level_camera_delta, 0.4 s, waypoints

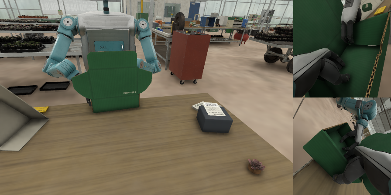R -255 430 688, 13 97 -23, 96 -7 26, 47, tips 16 17 124, 21 78 125, 4 79 125. L -118 450 753, -14 99 2, 26 2 96, 29, tips 16 -27 123, 21 -71 125, 4 -70 124. Base. Camera 1287, 2 49 87, 100 -3 0

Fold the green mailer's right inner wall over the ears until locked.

R500501499500500500479t500508499i500493499m500494500 L500500499500500500506t499504501i500500500m500497502 B500500500
